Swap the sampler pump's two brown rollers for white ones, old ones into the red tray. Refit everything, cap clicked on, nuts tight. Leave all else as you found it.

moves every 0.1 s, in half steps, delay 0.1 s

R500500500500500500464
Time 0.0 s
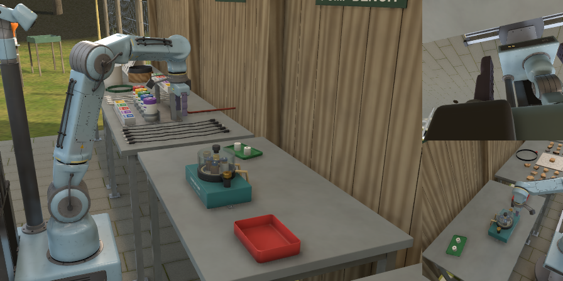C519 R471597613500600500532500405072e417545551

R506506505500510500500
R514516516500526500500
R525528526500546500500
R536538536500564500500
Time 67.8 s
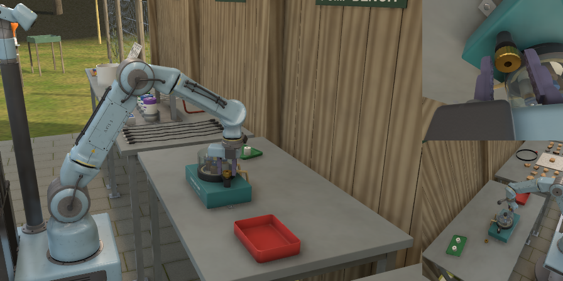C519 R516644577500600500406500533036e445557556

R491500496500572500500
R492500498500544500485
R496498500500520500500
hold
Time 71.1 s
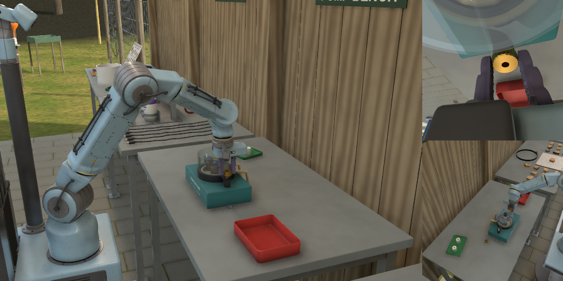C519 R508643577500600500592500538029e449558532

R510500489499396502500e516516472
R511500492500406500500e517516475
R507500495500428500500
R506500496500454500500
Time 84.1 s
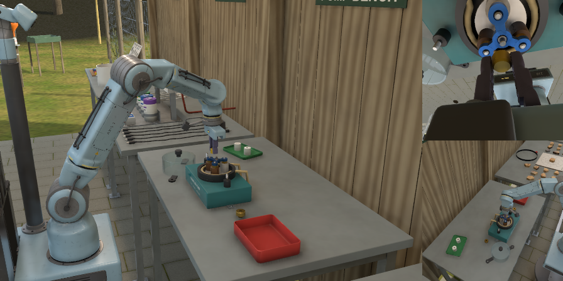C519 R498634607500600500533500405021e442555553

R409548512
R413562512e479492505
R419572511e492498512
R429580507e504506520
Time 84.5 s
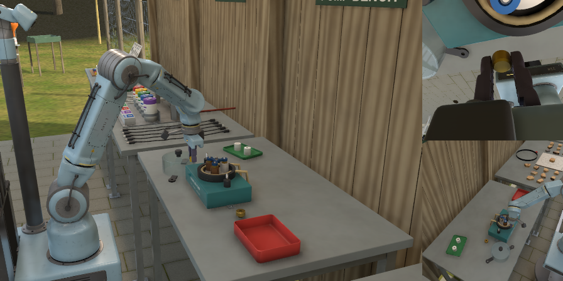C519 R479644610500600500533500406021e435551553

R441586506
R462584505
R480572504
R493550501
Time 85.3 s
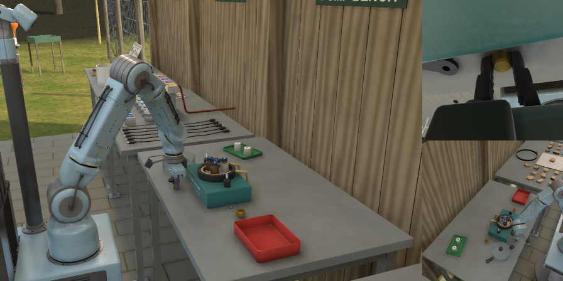C519 R465669611500600500533500406021e441557562

R500502500498500499510
R500502500498500499507
hold
hold
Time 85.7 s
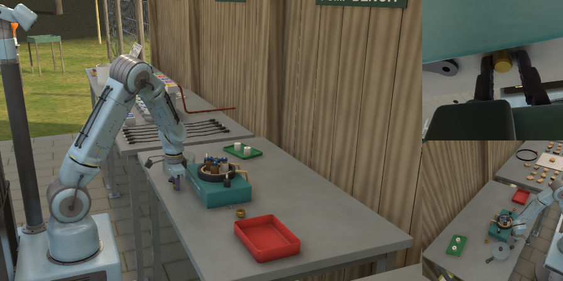C519 R465669612500600500533500406028e441557563

hold
R500498504
R500488504
R498470504
R506448501502496501532
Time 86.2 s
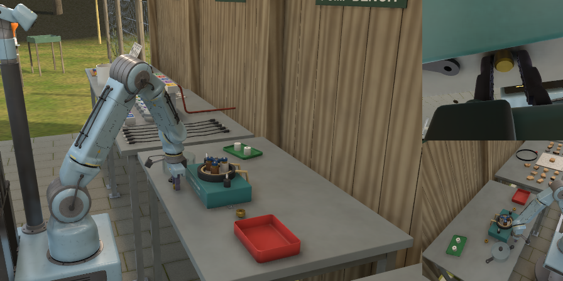C519 R465668612500600500533500406028e440556563

R522428500500490500500
R539418497500482500500
R552414499500472500500
R564420498499466502500
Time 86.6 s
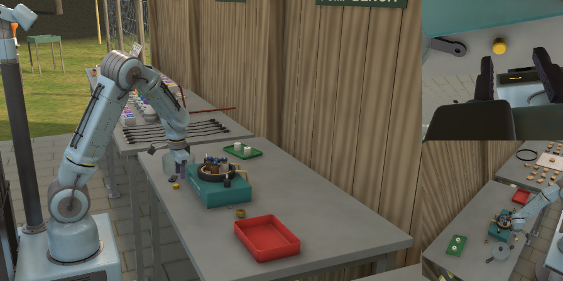C519 R470654612500600500540500408052e436552557

R572424498499462502500
R575436497500462500500
R575452497500462500500e538516488
R562480497500468500500e542520492
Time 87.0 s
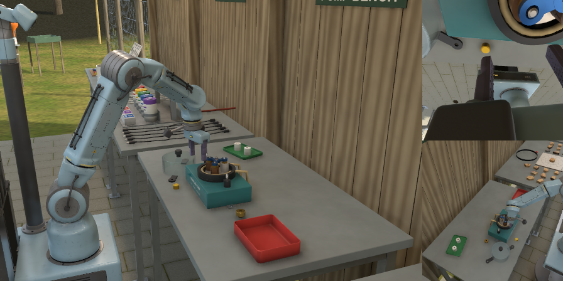C519 R484637611500600500563500422060e438553553

R546510498500478500500
R522532500500488500500
R509540500
R503532499500500500495
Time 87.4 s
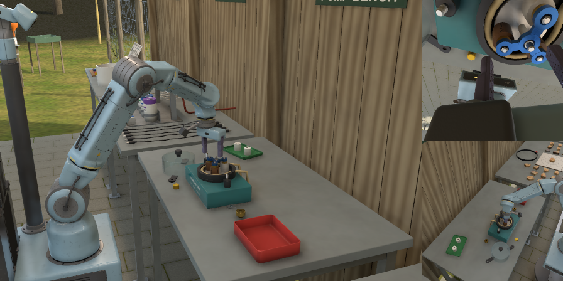C519 R494638611500600500576500434060e446557552

R504516497
R504504496
hold
hold
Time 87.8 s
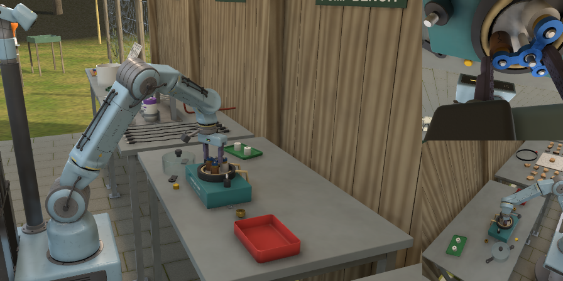C519 R495642610500600500576500435055e448558552

R500500500500500500490
hold
hold
hold
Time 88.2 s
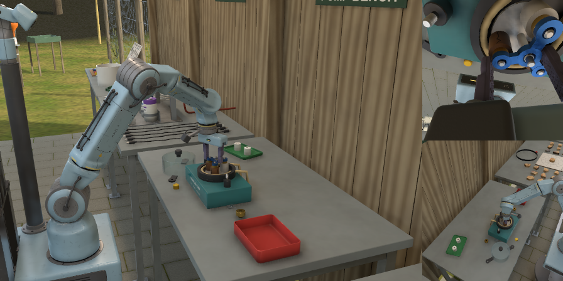C519 R495642610500600500576500435053e448558552

hold
R499500502500500500490
hold
R500500500
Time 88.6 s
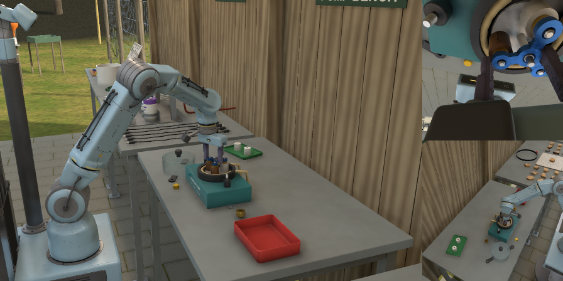C519 R495642610500600500576500435053e448558552

hold
R500498500
R500484500
R498468499
R498456495
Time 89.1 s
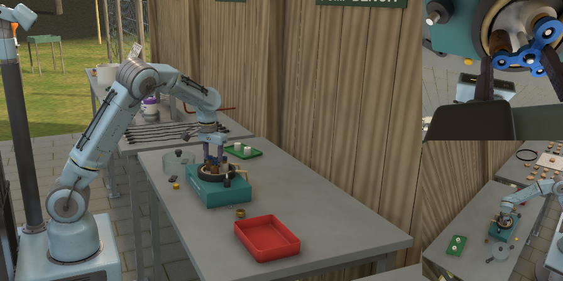C519 R495640610500600500576500434053e447558552

R497454487
R492464467
R488474445
R483494422
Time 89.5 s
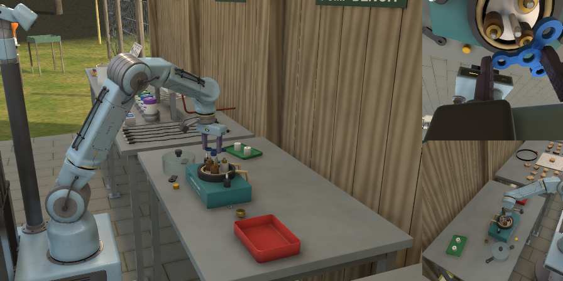C519 R494631605500600500576500435053e442554549

R480512410
R477528403
R479538409
R480548414
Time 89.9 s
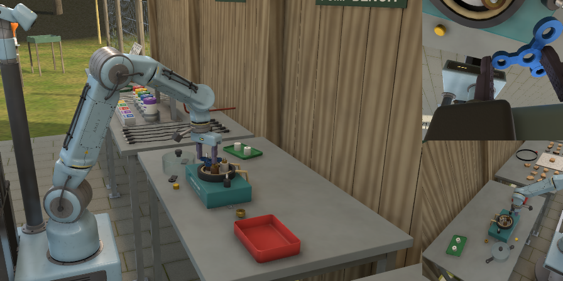C519 R490635586500600500576500435053e432549541

R481556417
R483564427
R486572435e517506475
R488582447
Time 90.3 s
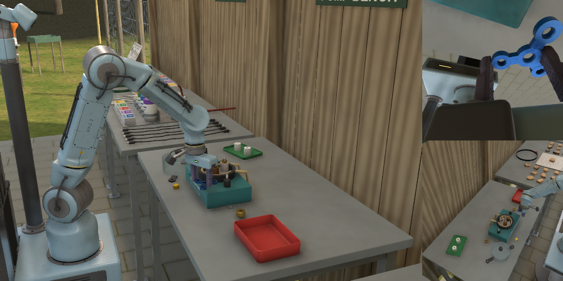C519 R486648569500600500576500435053e429547536

R492586458
R494576477
R497560487
R497540496
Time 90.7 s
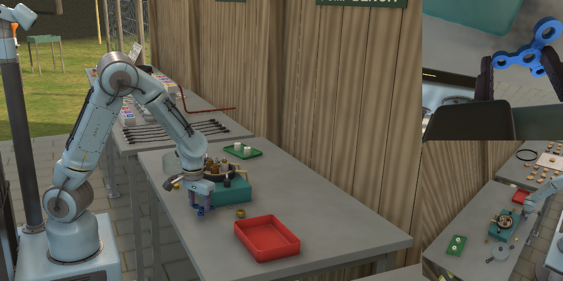C519 R484665561500600500576500435053e438551532

R498522499
R500510500500498500500
hold
R500502500500500500500
